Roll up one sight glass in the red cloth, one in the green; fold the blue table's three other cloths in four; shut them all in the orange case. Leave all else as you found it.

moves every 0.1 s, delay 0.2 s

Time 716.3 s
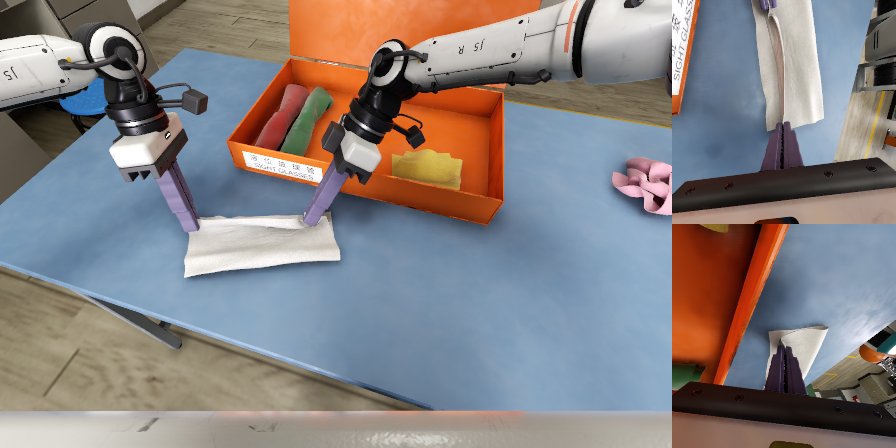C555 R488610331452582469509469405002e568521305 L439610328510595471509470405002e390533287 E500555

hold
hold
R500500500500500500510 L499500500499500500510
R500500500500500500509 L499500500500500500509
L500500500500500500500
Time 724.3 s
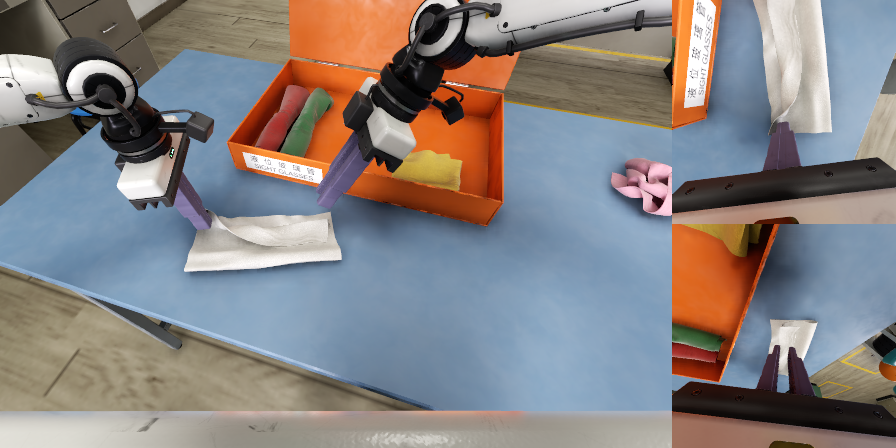C555 R495595330449585488509491401006e582504297 L443610329507600501509500400000e382531280 E500555

R504514481503500506500
R504514481503500506494 L501500501500500498500
R504515484502500504500 L501500500500500498500
R502514487502500503500 L501500500500500498500
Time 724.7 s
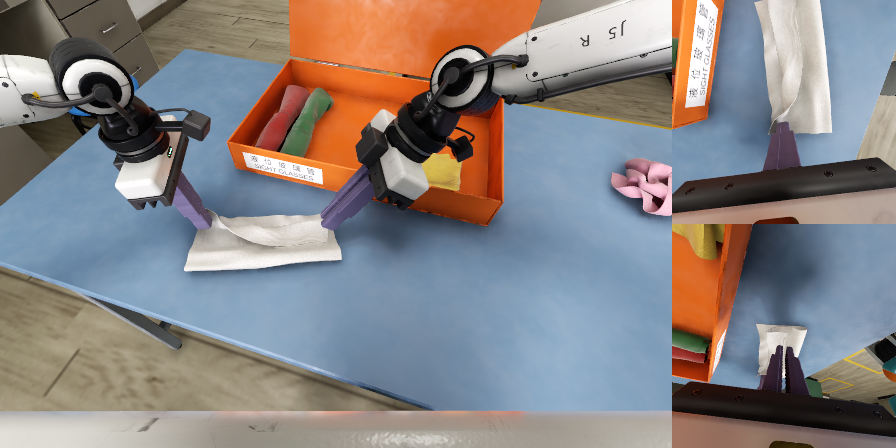C555 R497602321442581493509498400000e591506295 L444610329510600501509500400000e382531279 E500555

R501513490 L501501501501500497500
R502513493500500501500 L501501501501500497500
R501512496 L501500501500500497500
R500510498 L501500501500500496500
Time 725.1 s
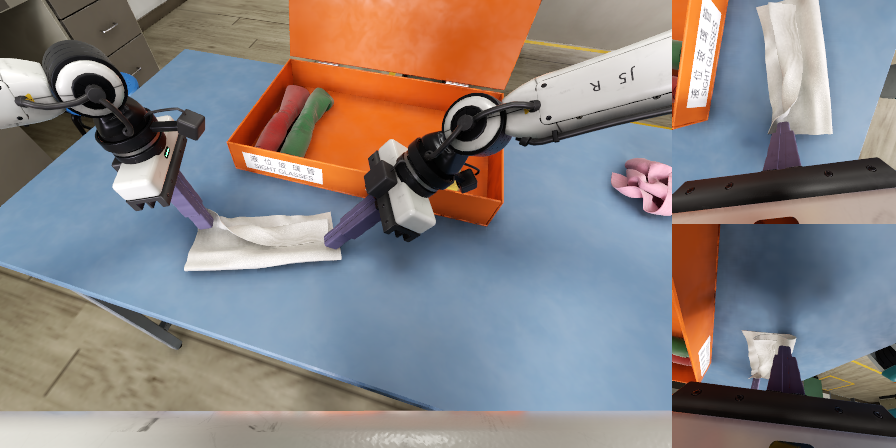C555 R498607317439579494509500400000e593508294 L444611330513599502509500400000e381532279 E500555

R500508499 L501501500500500496500
R500506500 L501501499500500497500
R501504500 L501500500501500497500
R500502500
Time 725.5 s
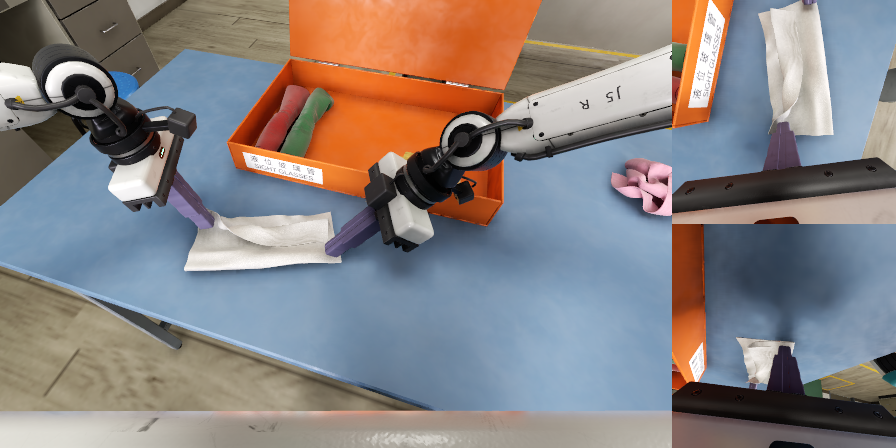C555 R498611316439579494509499400000e593512296 L444611330519598502509500400000e379533276 E500555

R500501500 L500501500500500499500
hold
hold
hold
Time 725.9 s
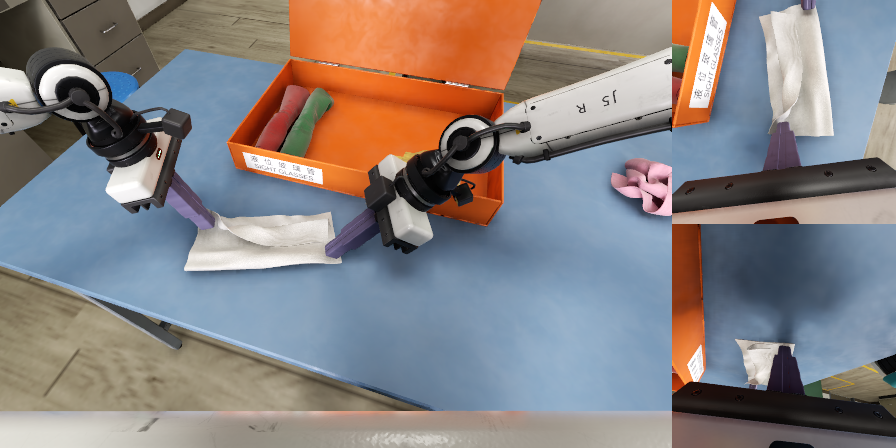C555 R498612316439579494509500400000e593512296 L445611330521598502509500400000e378533276 E500555

hold
L501499500500500499500
L503499501500500498500
L506500501500500496500
L509500501501500494500
L511499501501500493500
L513499501500500493500
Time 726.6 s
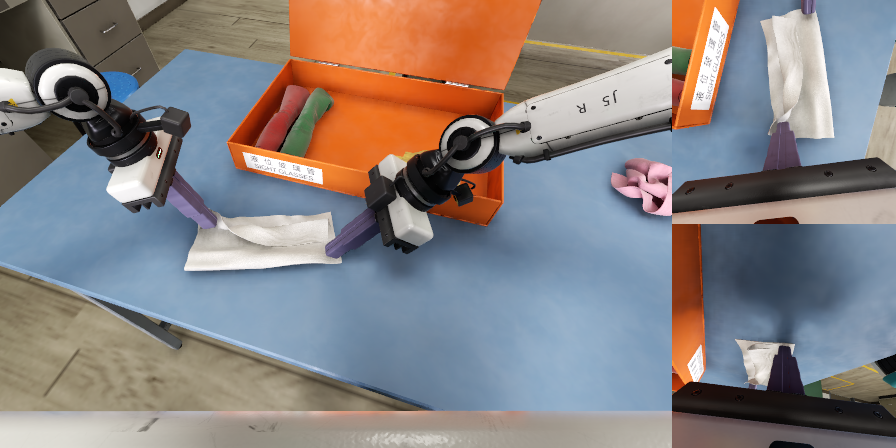C555 R498612316439579494509499400000e593512296 L447611330525597502509500400000e378534275 E500555

L513500501500499493500
L513500502501500494500
L513499501
L514499501500500498500e505497507
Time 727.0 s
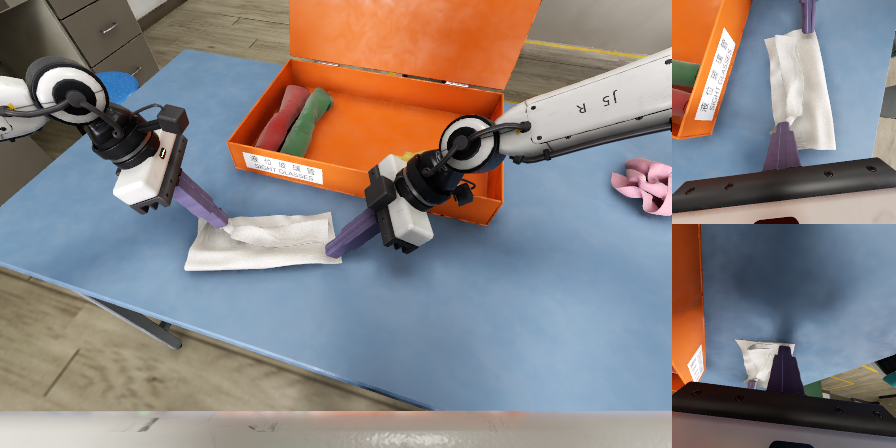C555 R498612316439579494509499400000e593512296 L451611330534594503509500400000e378535274 E500555

L514500501
L513500501
L513500501
R500501500 L514500500
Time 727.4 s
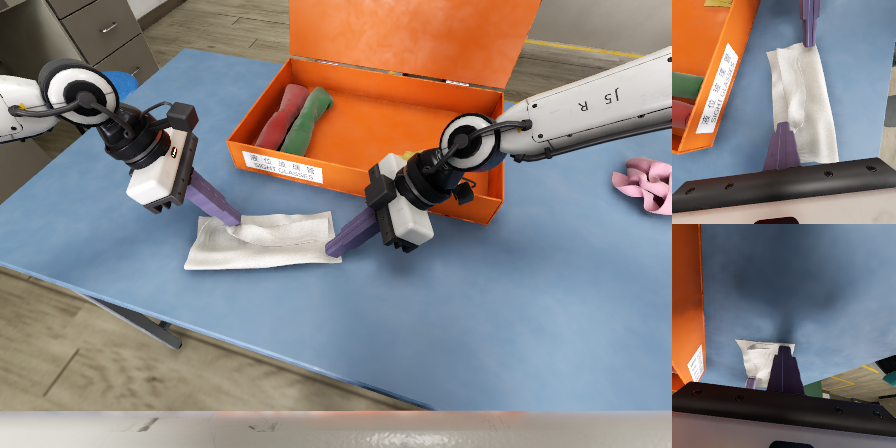C555 R498611316439579494509500400000e593512295 L457610331537593503509500400000e379534277 E500555

L513500501
L513500501
L513500501
L514500501
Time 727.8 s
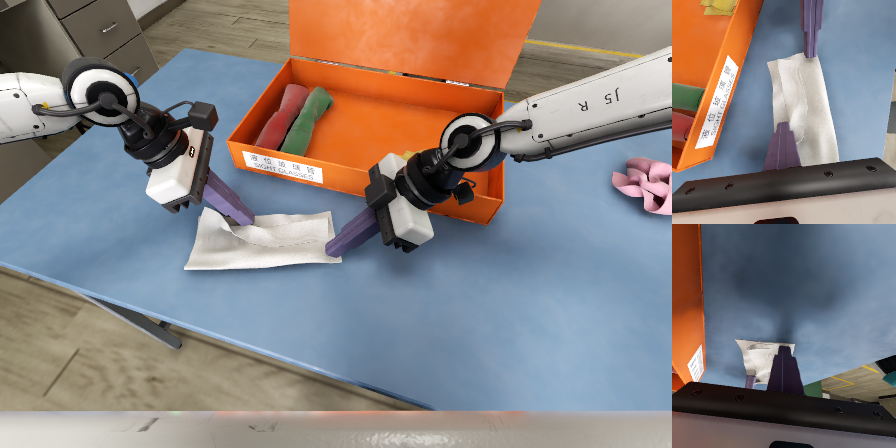C555 R498611316439579494509500400000e593512296 L463610331537593503509500400000e382535280 E500555

L514500502
L513500502
L511500501
L509500501
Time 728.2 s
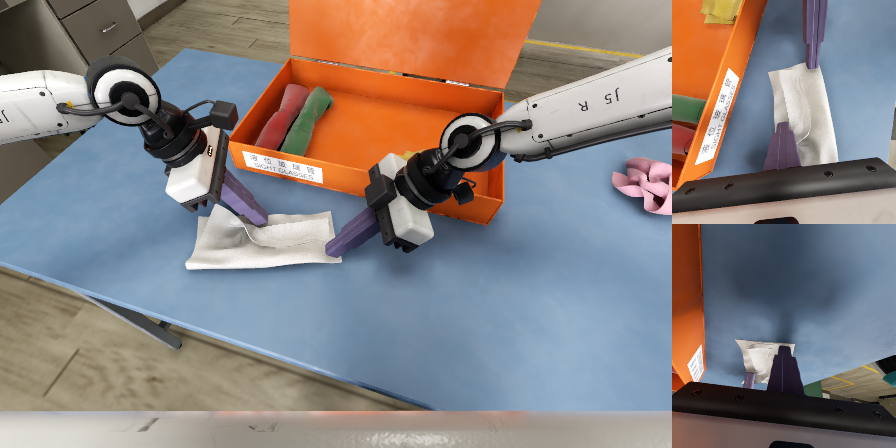C555 R498611316439579494509499400000e593512295 L470610332537593503509500400000e386535284 E500555

L507500501
L505500501
hold
hold
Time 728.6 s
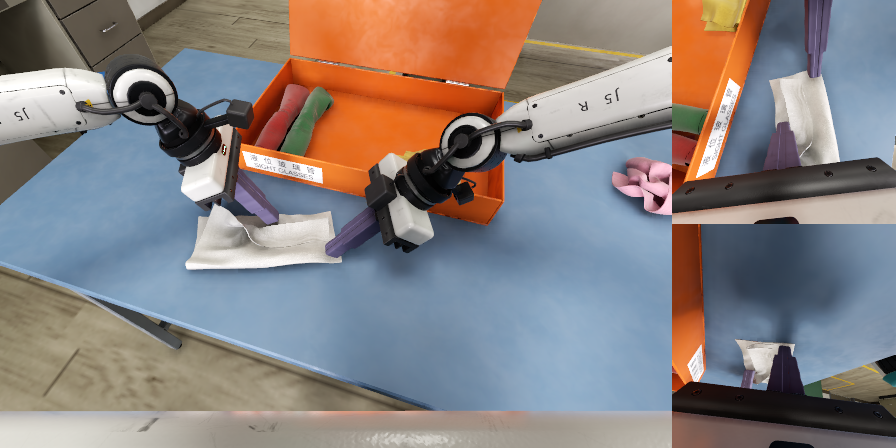C555 R498611316439579494509499400000e593512295 L473610332537593503509500400000e388535286 E500555

hold
L498497498500501502500
L496492497500502505500
L494486496500504509500
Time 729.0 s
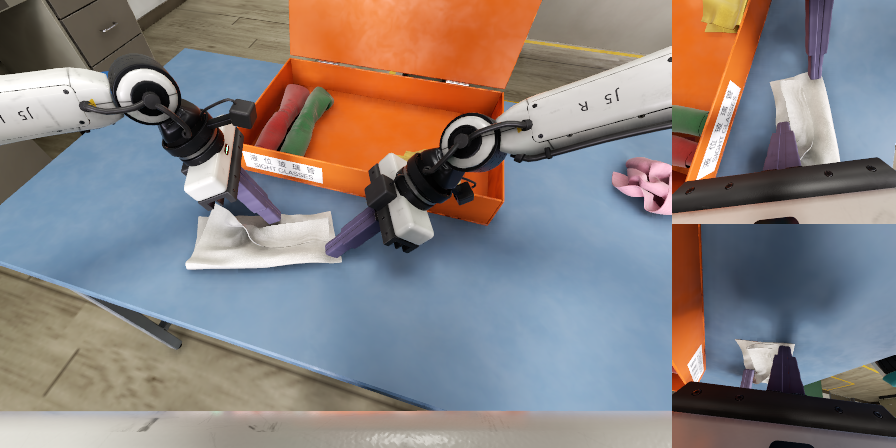C555 R498611316439579494509499400000e593512295 L473609332536593503509500400000e389535286 E500555

L491482494499506511500
L487484491500508512500
L483489489500510512500
L478495488500512511500
